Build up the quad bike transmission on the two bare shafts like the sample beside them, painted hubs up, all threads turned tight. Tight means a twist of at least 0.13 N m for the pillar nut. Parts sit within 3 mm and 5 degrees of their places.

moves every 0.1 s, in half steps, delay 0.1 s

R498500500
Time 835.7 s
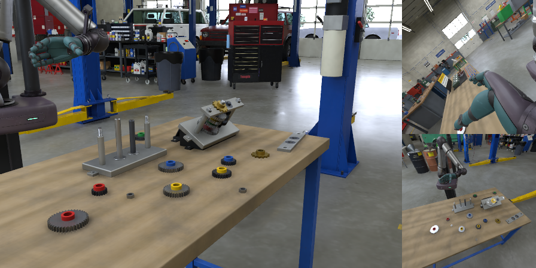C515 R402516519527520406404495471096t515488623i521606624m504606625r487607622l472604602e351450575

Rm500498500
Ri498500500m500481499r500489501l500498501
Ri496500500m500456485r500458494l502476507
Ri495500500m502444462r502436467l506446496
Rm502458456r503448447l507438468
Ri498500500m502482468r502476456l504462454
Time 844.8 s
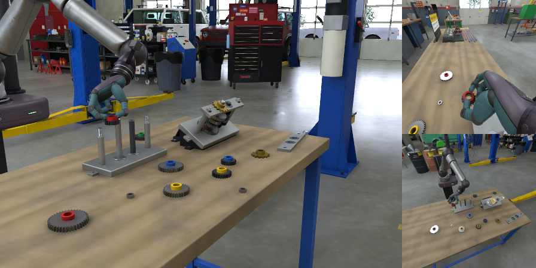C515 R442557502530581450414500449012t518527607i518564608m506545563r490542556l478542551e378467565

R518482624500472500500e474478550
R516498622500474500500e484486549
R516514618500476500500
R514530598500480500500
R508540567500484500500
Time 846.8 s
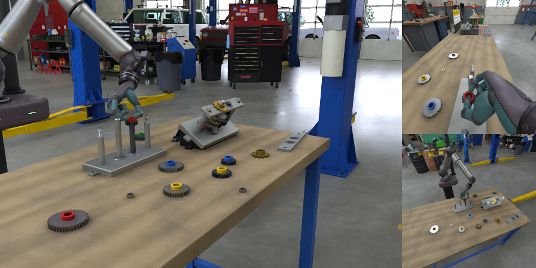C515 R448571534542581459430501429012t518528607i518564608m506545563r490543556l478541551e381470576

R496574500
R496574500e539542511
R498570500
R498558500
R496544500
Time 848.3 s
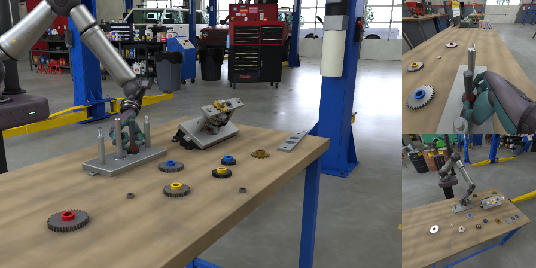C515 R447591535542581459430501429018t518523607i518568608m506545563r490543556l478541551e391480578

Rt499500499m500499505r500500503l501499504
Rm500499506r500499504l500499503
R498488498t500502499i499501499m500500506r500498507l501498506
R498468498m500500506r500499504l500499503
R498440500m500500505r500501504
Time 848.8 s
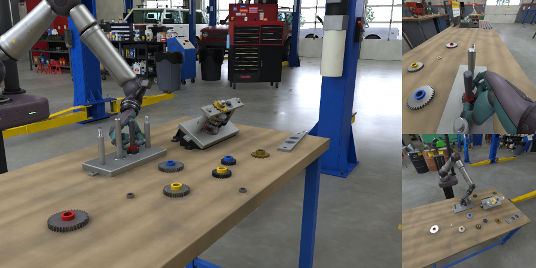C515 R447589534542581459430501429019t517523606i517570608m506544570r490541562l478539556e390479577

R496410500m500499504r500500502l501500502
R496388500r500500502l501500502
R496378500m500500501
R497388494r500499501l500500502e444450497
R495410484r500499501
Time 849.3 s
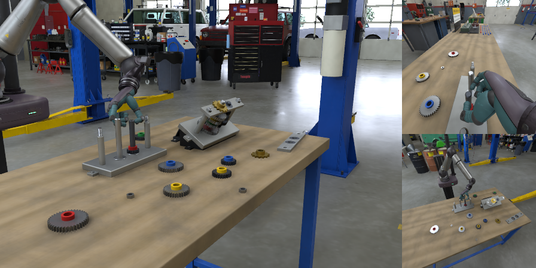C515 R447568534542581459430501429019t517524606i517571607m506544574r490541565l478539558e379467575

R491438459500496500500t500497500i500502500
R486466427500492502500r500500501
R481490396502488502500i500502500
R476506380502484504500
R475516373502482504500
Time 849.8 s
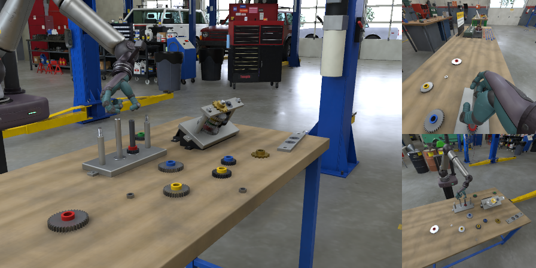C515 R445561519544582462434500425022t517521606i517573608m506544574r490540566l478539560e373463570

R475522373502482504500
R475528373502482504500
R475532373502482504500
R475534375502480504500e510514453
R475534375502480502500e512518451
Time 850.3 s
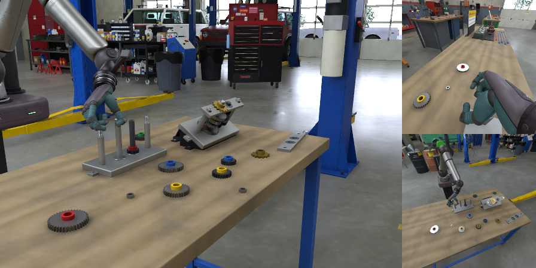C515 R441567492545584470445499416023t517521606i517573608m506544574r490540566l478539560e373464559

R475534375502480502500e513522447
R475536375502480504500
R475538375502480504500
R475540375502482504500
R476542378502482502500
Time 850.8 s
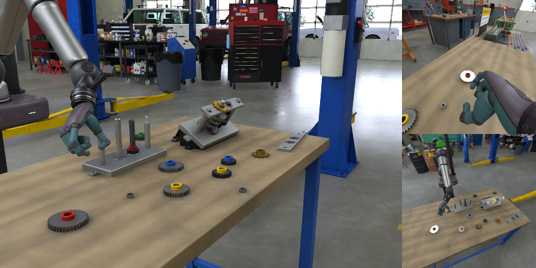C515 R436575466546586478458500409023t517521606i517573608m506544574r490540566l478539560e375470546

R476542378502482502500
R476544380502482502500
R476544382500484504500
R479544396500486502500
R485538418500490502500
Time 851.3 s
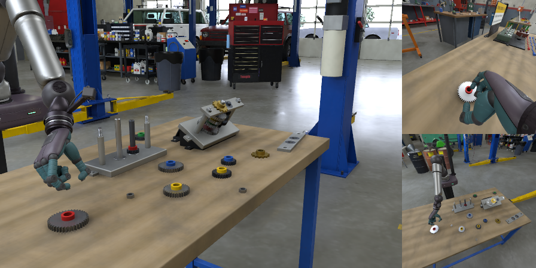C515 R432585441546587485470500405023t517521606i517573608m506544574r490540566l478539560e374480527

R488528447500494500500
R494514471
R497504490
hold
R498498502500500500500
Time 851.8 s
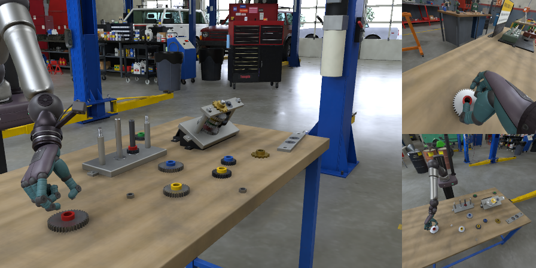C515 R431589434547587487473500404023t517521606i517573608m506544574r490540566l478539560e373485521

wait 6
R500500502
hold
hold
R498498502
hold
hold
R498512502e516512505
R500528502
R500538502
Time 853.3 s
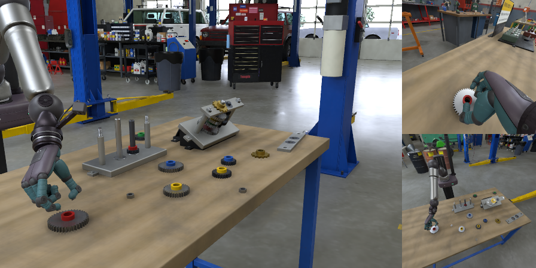C515 R431591435547587487472500404023t517521606i517573608m506544574r490540566l478539560e375486521

R500538502t500505500i500495500
R498528500
Ri500495500
Rt500502500i500495500
R498500502i501495500
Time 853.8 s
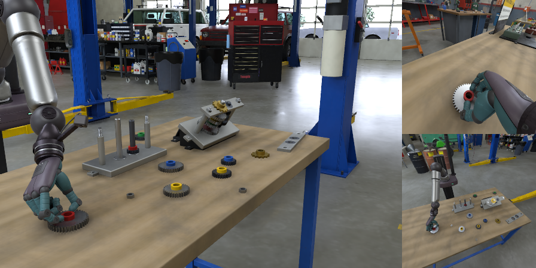C515 R431596434546588487472500404015t517526606i517567608m506544574r490540566l478539560e379490522

Rt500502500i500495500
Rt500503500i500500499
Rt500499500i500499500
Rt500506498i501492497m500500499r500500498l501500499
Rt501512494i503485493m500500497r500500497l501500497
Rt502518492i504482490
R498492502m500500497r500500497l501500497
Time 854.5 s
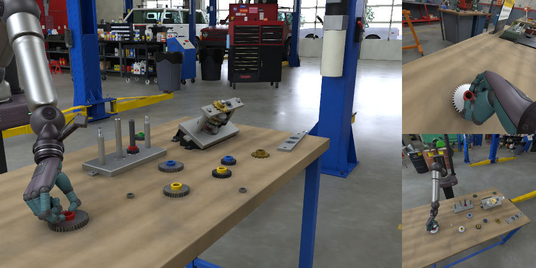C515 R431597435546588487472500404012t517527606i518564608m506544572r490540564l479539558e379490522

R500482504t502519492i504481490m500500497r500500497l501500498
R501464514m500500497l501500498
R501444532m500500497r500500497l500500498
R501428554500498500500t502519490m500500497l500500498
R504414575
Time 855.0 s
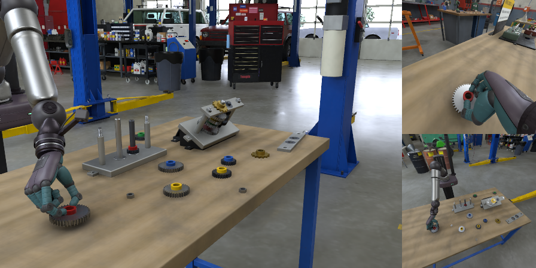C515 R431591438547588487472500404012t517527607i517564609m506544568r490540560l479539554e376484525

R506412589500496500500m500500497r500501497l500501498e470422564
R508414599500496500500
R509422607500494500500
R509428611500494500500m500501498r500501499l500501499
R508434613500492500500
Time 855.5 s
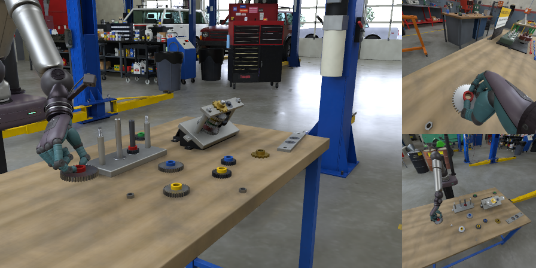C515 R433574457547587488475500403012t518528607i517564609m506544564r490541557l478540552e369468540

R508438615500492500500
R508444619500492500500r500501499l500501499
R510450621500492500500
R510458623502492500500
R509464625502494500500
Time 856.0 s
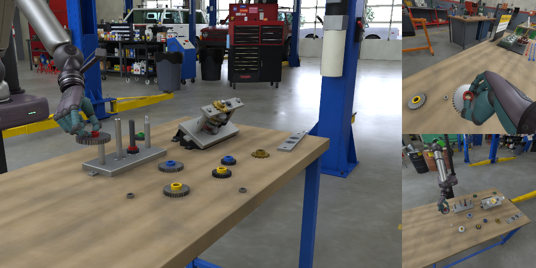C515 R436562482548587490480499402012t518528607i517564609m506545563r490542556l478542551e359457553

R509472627502494500500
R511478627500494500500
R511488627500492500500
R509496625500492500500
R507504611e497496536
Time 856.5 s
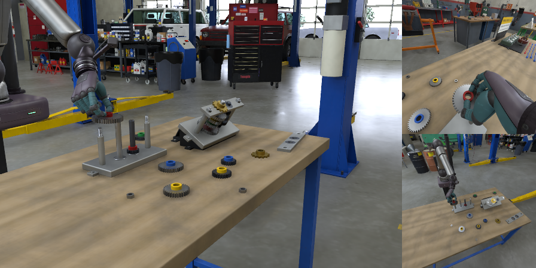C515 R438557509548587493485500401012t518528607i517564609m506545563r490542556l478542551e353453562

R506510589500496500500
R503510558
R501506530
hold
hold
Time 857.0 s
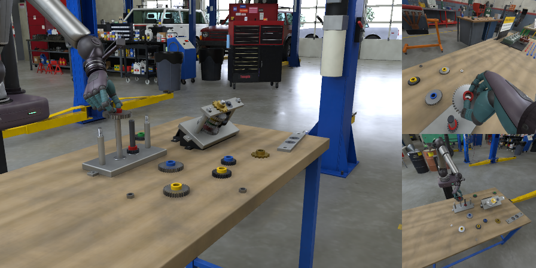C515 R440559524548587493487499401012t518528607i517564609m506545563r490542556l478542551e354453566

hold
hold
R496496500
hold
R494496497
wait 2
R496496500
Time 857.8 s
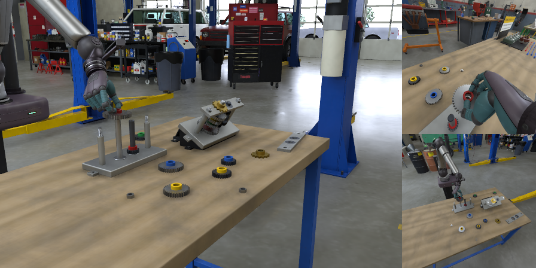C515 R440560524548587494487500401012t518528607i517564609m506545563r490542556l478542551e354453566

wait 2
R496498500500500496500
R496500498501500494500
R496508498501500494500
R496516498
R496528500
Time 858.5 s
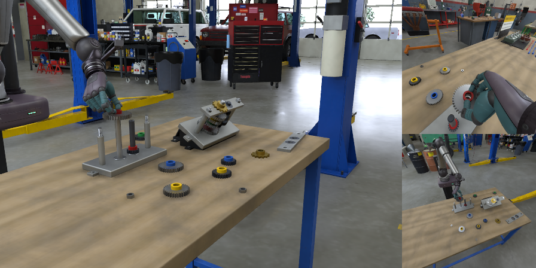C515 R440561523550586494487500401012t518528607i518564609m506545563r490542556l478542551e355453566

R496540500500498498500
R496556500
R496570500500498500500
R496580500500496500500
R496582500
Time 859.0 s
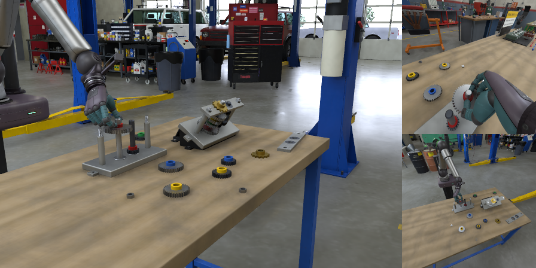C515 R440574523551586494489500401012t518528607i518564609m506545563r490542556l478542551e365458565

R496578500
R496570500502498500500
R496552500
R496536500
R496524500
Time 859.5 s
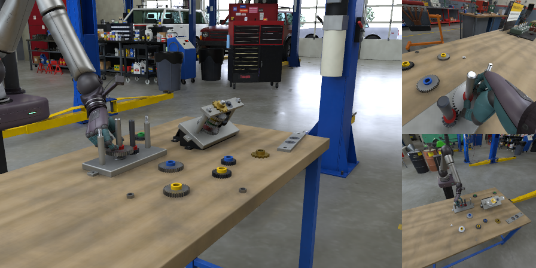C515 R439588523551586496490501400012t518528607i518564609m506545563r490542556l478542551e376466564

R498518500
R498512500
hold
R496500500
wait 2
R496502500t500510496i502490495
Rt499500500i500499500
Rt500498500i500502500
Rt499495500i499504500
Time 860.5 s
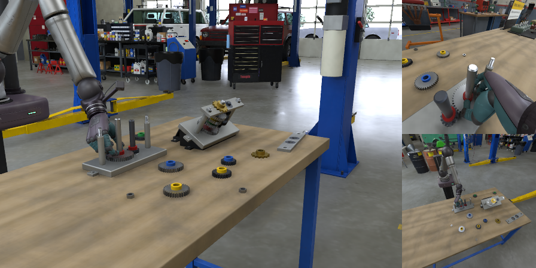C515 R439591523551586496490501400012t518527607i518564609m506545563r490542556l478542551e378467563

Rt499494499i499507499m500499503r500499502l500499501
Ri499506499m500499507r500497503l501497503
Rt500500499i499505499m500499508r500498506l500499504
Rt500502500m500500506l501498504
R496488498m500500505r500500503l501499506
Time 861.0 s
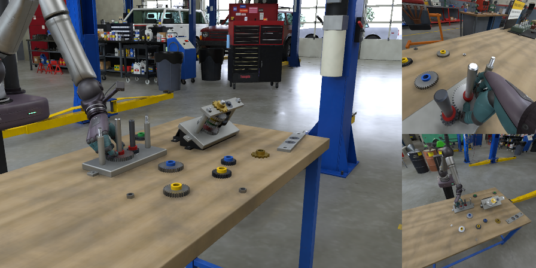C515 R440591524551586496491501400020t517522606i517571607m506543570r490540560l478540554e378468563

R496468498r500500502
R496440498t500502500i500499500r500500504
R496412498t500504499i500496499m500500498r500501501l500501499
R492406499i500495499m500500497r500501497l501500497
R488418501t500499500i500501501m500500501r500500501l500500501
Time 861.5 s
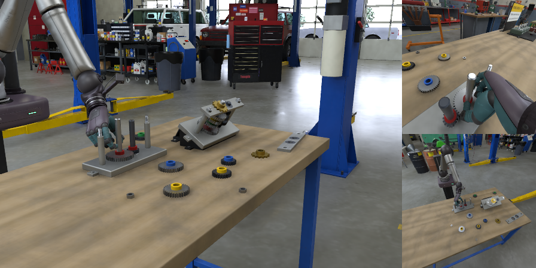C515 R440581523551586496491501400016t517526606i517568607m506543572r490540564l479539558e369460565

R477444516t499494500i499505501l500500502
R461470539r500500502l500500502
R452490568498498500500r500500502l500500501
R454506596498498498500
R464516613500496496500
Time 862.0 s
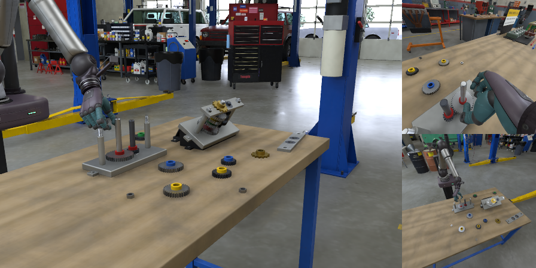C515 R433572531551586496491500400023t516521606i517573608m506543574r491540566l479539559e359455569

R474522622500494496500
R485526625500494496500
R493530626500494496500
R501532625501494494500e540524552
R507532625501492494500
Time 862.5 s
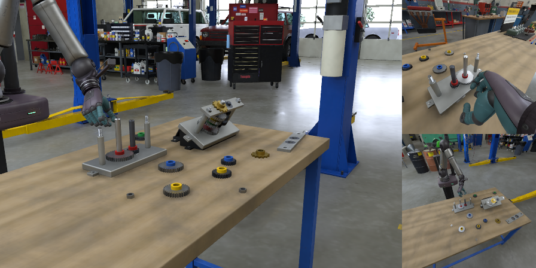C515 R430577557554584497494500400023t516521606i517573608m506543574r491540566l479539560e363457577

R518534624501492494500
R526534621501492494500
R538536616500494496500
R551536607500494496500
R557532587500494496500
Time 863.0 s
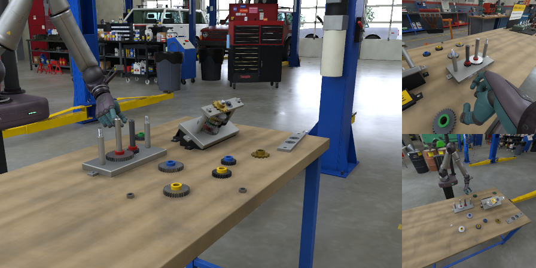C515 R435585583557582500500500400023t516521606i517573608m506543574r491540566l479539560e374466588

R557524559
R543514532500496496500
R525506514500498498500
hold
hold
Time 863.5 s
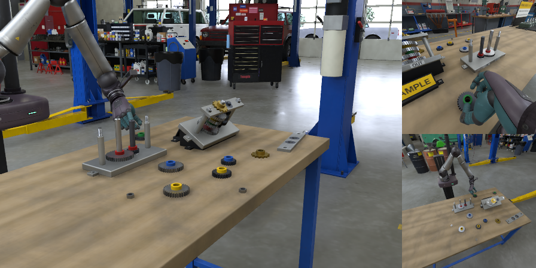C515 R445589593558581501502500400023t516521606i517573608m506543574r491540566l479539560e380472592

hold
hold
R500514496
R501528494
R501538494
R500536498500498500500t501505501i501495500
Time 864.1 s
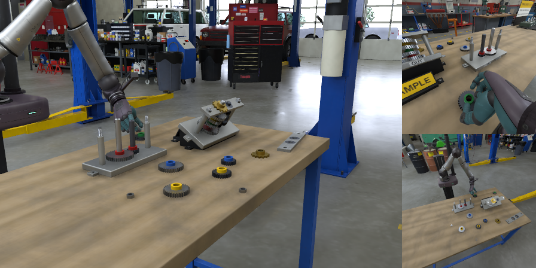C515 R446593592558581501502500400023t516521606i517573608m506543574r491540566l479539560e382474593

R498526500
Rt501504500i501495500
Rt500502500i500495500
Rt500502500i500495500
Rt500502500i499500500
Ri500501500
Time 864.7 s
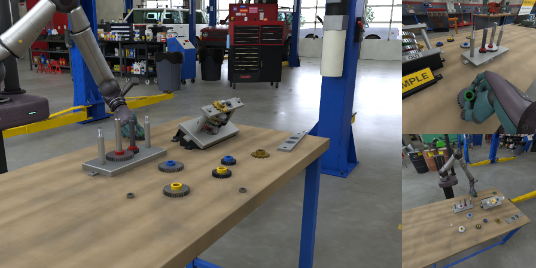C515 R446596592558581502503500400014t517526607i517566608m506543574r491540566l479539560e384477594

Rt500505498i501493497m500500499r499500498l500500499
Rt501512495i503486493m500500497r500500497l500500497
Rt502517492i504482490l501500497
Rm500500497r500500497
R498492498t502518492i502481490m500500497r500500497l501501497
R496482496500502498500m500500497
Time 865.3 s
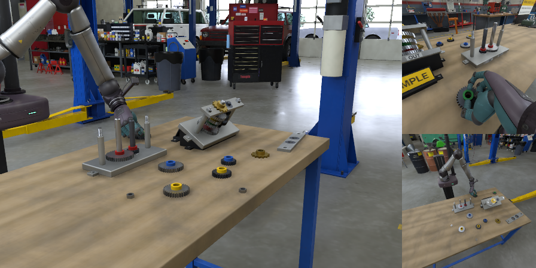C515 R446596592558581502503500400011t516529606i523565608m506544570r490540562l479539556e384476594

R497462486500508498500m500500497r500500497
R499438470500516500500m500500497r500500497l500500498
R498420450500524500500
R500404432500532500500t503519490m500500497r500501497l500500498
R499400418500540500500
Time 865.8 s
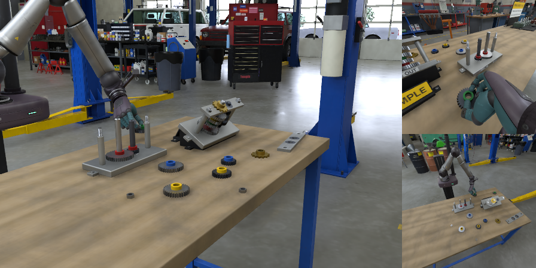C515 R446584585558581495490500400011t517528608i517564608m506544566r491540558l479540553e378469588

R500402410500544500500
R500410402500546500500m500501498r499501499l500501499
R501418396500548500500e474478470
R504426388500548500500
R502436384500548500500r500502499l500501499
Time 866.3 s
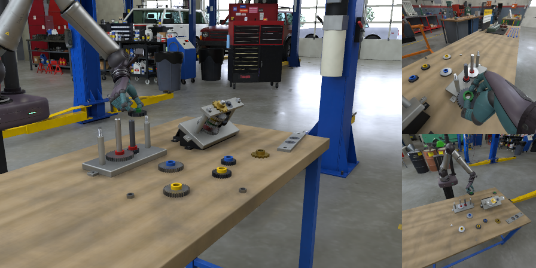C515 R447565563553581476458500409012t517528608i517564608m506545563r490541557l478541552e371462580

R502454378500546500500
R503474376498542500500
R502498386498536500500
R500516412500528500500
R499520442500518500500
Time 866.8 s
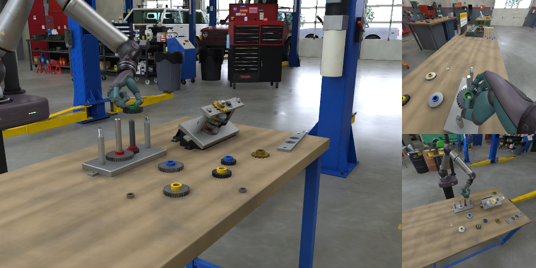C515 R447561539543581461434500425012t517528608i517564608m506545563r490543556l478542551e375464573

R496514472
R497504490
R496498498500502498500
hold
hold
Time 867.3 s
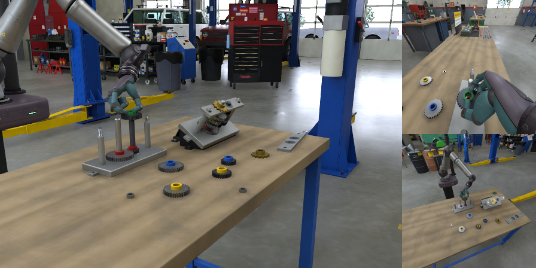C515 R447563535542581459430500428012t517528608i518564608m506545563r490543556l478542551e377466571

R496500498498500500500
R496504498
R496510498
R496516500
R496524500
R496534500498502500500
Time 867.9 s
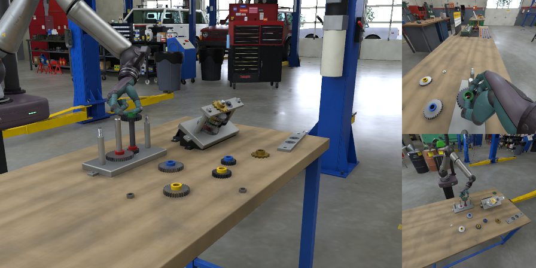C515 R447566535542581459430499428012t517528608i518564608m506545563r490543556l478542551e378467572

R496548500498506500500
R498564500500508500500
R498572500500508498500
R498574500500508498500
R496562500
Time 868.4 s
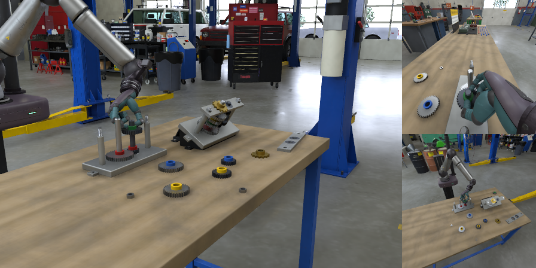C515 R447578535540580456427499431012t517528608i518564608m506545563r490543556l478542551e386475572

R496546500502504500500e527532508
R496526500
hold
R496502500500500500500
hold
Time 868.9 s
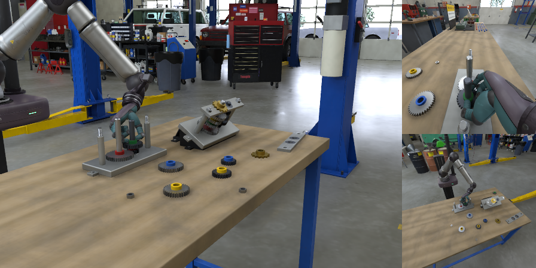C515 R447586535539580455426499433012t518528608i518564608m506545563r490543556l478542551e389478573

hold
R498500498t502515493i503486493
Rt501505498i501495498
Rt500499500i500501500
Rt499496501i499503500
Rt499494500i499505500
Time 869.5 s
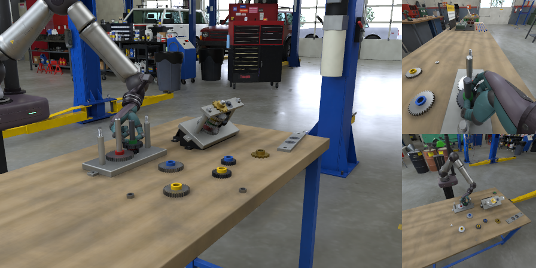C515 R447586535539580455426499433013t518527608i518565609m506545563r490543556l478542551e390479573

Rt499494500i498506499m500499505r500498504l500498504
Ri499504499m500498507r500499504l500499503
Rt499498499m500499509r500498507l501498506
R496498504t499500499i500499500m500500506
R485490515t499501498i500499500m500501504r500500504l500500503
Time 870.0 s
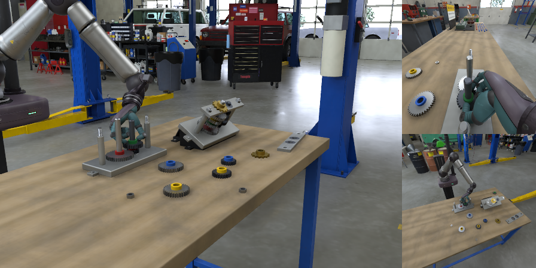C515 R447586534539580455426499433022t517521607i517571608m506543571r490541561l478540556e390479573

R474480528t500502499r500500502l500500502
R464468547500494500500t500503500r500500502l500500502
R462462567500488500500t500499501i500503500m500500501
R478464590500478502500r500500502
R497470610500470504500t500498500
